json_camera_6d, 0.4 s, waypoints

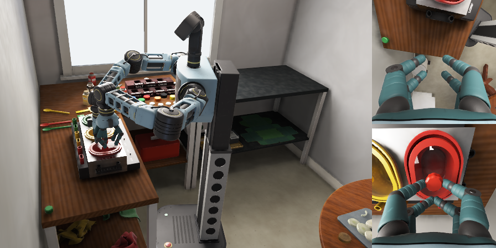R -410 81 1545, -8 87 49, 37 48 -80, 24, tips 18 -19 129, 19 20 130, -19 5 125, -19 -4 125. L -316 73 1323, -6 87 50, 86 -21 47, 31, tips 18 23 131, 19 -24 131, -19 -23 131, -19 23 131. Base. Camera 1013, 6 -87 -49
{"right": {"position": [-0.410, 0.081, 1.545], "rotation": [0.927, -0.115, 0.358, 0.368, 0.478, -0.798], "gripper": 0.024, "thumb": [0.018, -0.019, 0.129], "index": [0.019, 0.020, 0.130], "middle": [-0.019, 0.005, 0.125], "ring": [-0.019, -0.004, 0.125]}, "left": {"position": [-0.316, 0.073, 1.323], "rotation": [-0.513, -0.451, 0.730, 0.856, -0.214, 0.470], "gripper": 0.031, "thumb": [0.018, 0.023, 0.131], "index": [0.019, -0.024, 0.131], "middle": [-0.019, -0.023, 0.131], "ring": [-0.019, 0.023, 0.131]}, "base": [0.000, 0.000, 0.000]}

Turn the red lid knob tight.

{"right": {"position": [-0.414, 0.084, 1.548], "rotation": [0.948, -0.077, 0.309, 0.306, 0.489, -0.817], "gripper": 0.009, "thumb": [0.018, 0.000, 0.121], "index": [0.017, -0.009, 0.113], "middle": [-0.019, -0.014, 0.112], "ring": [-0.019, 0.014, 0.112]}, "left": {"position": [-0.317, 0.073, 1.323], "rotation": [-0.513, -0.450, 0.731, 0.856, -0.214, 0.470], "gripper": 0.031, "thumb": [0.018, 0.023, 0.131], "index": [0.019, -0.024, 0.131], "middle": [-0.019, -0.023, 0.131], "ring": [-0.019, 0.023, 0.130]}, "base": [0.000, 0.000, 0.000]}
